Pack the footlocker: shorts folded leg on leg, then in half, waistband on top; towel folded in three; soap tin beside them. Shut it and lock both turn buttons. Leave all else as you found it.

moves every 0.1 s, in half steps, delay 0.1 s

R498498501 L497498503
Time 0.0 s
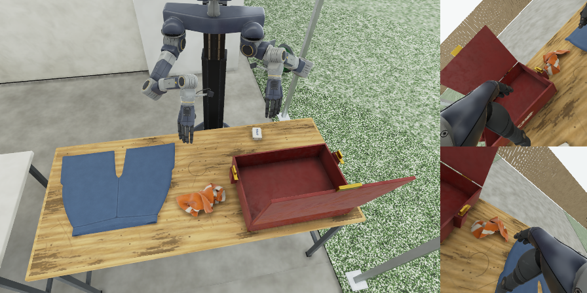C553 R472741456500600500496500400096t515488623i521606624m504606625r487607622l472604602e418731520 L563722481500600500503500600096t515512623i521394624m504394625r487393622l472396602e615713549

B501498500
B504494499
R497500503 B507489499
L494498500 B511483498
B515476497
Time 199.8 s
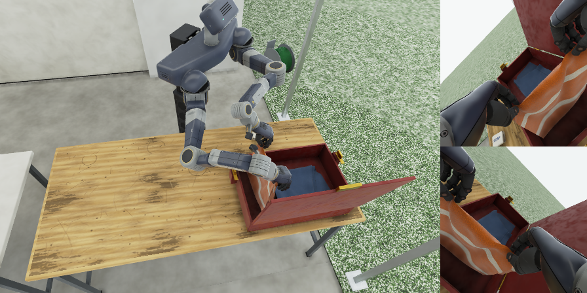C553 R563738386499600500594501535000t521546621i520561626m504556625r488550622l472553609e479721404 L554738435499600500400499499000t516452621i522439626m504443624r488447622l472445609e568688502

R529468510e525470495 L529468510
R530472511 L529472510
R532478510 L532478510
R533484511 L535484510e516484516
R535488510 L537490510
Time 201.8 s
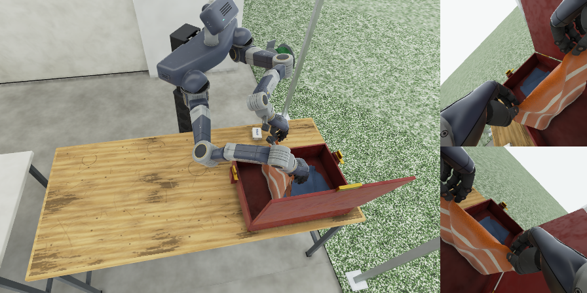C553 R579729389500600500594500535000t521546621i520561626m504556625r488550622l472553609e492712404 L570729438500600500400500499000t516452621i522439626m504443624r488447622l472445609e576682509

hold
hold
hold
hold
hold
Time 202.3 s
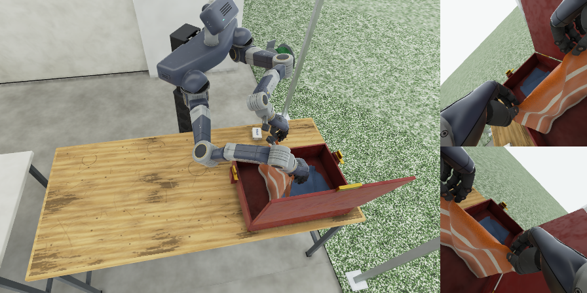C553 R579729389500600500594500535000t521546621i520561626m504556625r488550622l472553609e492712404 L570729438500600500400500499000t516452621i522439626m504443624r488447622l472445609e576682509

hold
hold
hold
hold
hold
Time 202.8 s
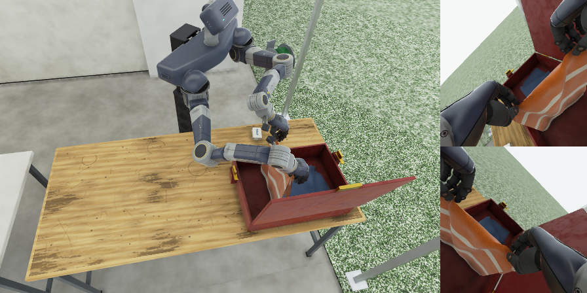C553 R579729389500600500594500535000t521546621i520561626m504556625r488550622l472553609e492712404 L570729438500600500400500499000t516452621i522439626m504443624r488447622l472445609e576682509

hold
hold
hold
hold
hold
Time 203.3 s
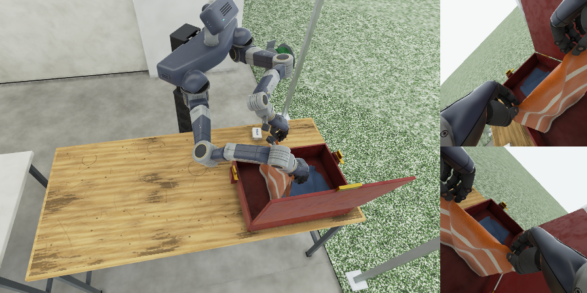C553 R579729389500600500594500535000t521546621i520561626m504556625r488550622l472553609e492712404 L570729438500600500400500499000t516452621i522439626m504443624r488447622l472445609e576682509

hold
hold
hold
hold
hold
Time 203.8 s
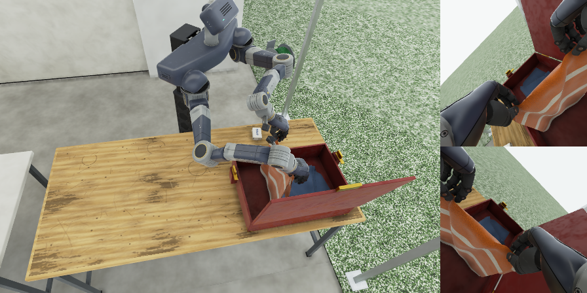C553 R579729389500600500594500535000t521546621i520561626m504556625r488550622l472553609e492712404 L570729438500600500400500499000t516452621i522439626m504443624r488447622l472445609e576682509

hold
hold
hold
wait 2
R504492505 L504494505
R507486505 L507488505499500498500
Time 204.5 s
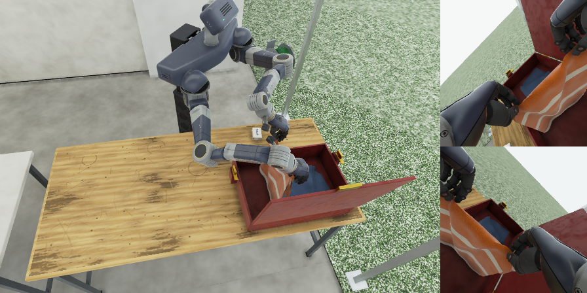C553 R579729389500600500594500535000t521546621i520561626m504556625r488550622l472553609e492712404 L570729438500600500400500499000t516452621i522439626m504443624r488447622l472445609e576682509

R511486507502500499500 L511486507
R514488507 L511488507500500497500
R514490507500500497500 L512490505
R512492505i499471487 L514494507
R512496505 L516496507499500498500
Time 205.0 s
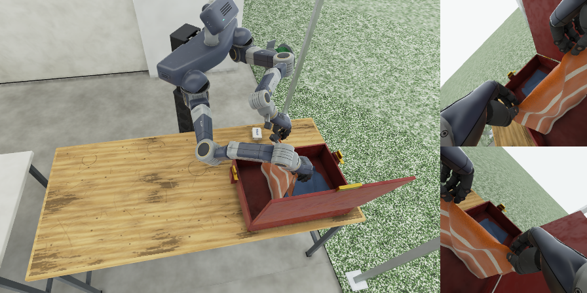C553 R582726390501600501594499535000t521546621i520561626m504556625r488550622l472553609e495710404 L573726438502600500400502499000t516452621i522439626m504443624r488447622l472445609e577681510

R516498507500500497500 L516498507500500497500
R519500507m501488494 L519498507500500497500
R519500507500500497500 L519500507
L511500507499500498500
R502498506t500533480
